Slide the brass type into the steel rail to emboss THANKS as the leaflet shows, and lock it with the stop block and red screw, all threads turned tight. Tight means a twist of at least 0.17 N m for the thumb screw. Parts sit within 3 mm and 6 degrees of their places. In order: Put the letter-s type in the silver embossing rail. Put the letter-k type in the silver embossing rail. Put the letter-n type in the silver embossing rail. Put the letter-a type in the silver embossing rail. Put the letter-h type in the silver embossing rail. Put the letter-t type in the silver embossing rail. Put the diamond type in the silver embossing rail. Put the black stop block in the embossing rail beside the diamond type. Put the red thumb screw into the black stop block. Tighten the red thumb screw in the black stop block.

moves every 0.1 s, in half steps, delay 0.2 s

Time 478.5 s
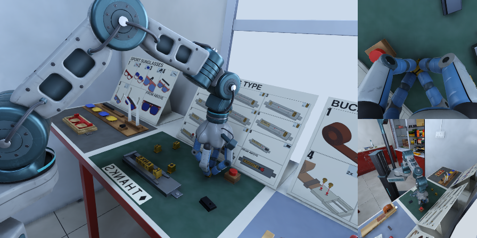C522 R531593382500600500414500550011t500485656i517500656m500514656r484500656e471497354

R412466455500520500500e412450477
R395488445500520500500
R392502444498520502500
R405508450498518502500
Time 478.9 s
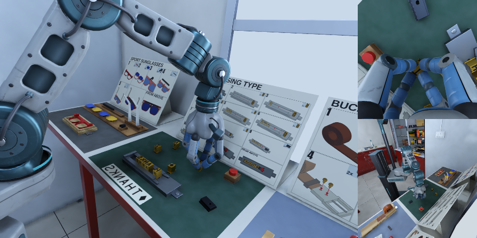C522 R520585376501600500419500559011t500485656i517500656m500514656r484500656e460489350

R440520467498514502500
R472528486498508502500
R493520495498504502500
hold
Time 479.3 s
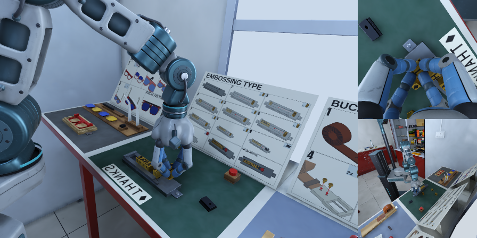C522 R501588366500600500428500570011t500485656i517500656m500514656r484500656e444483346

hold
R500500502
R500502502
R495508507
